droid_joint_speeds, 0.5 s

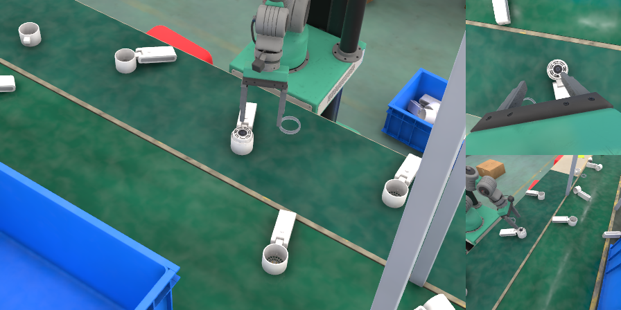R joints -17 -43 28 131 -4 42 -4, 377 117 90, 35 16 -92, 42 -91 0, 84. Torso joints 344. Camera 1594 757 1556, -56 -33 -76, -54 84 3

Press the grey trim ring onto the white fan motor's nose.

[-0.44, 0.29, -0.03, -0.20, 0.12, 0.58, 0.33, 0.24, 0.000]
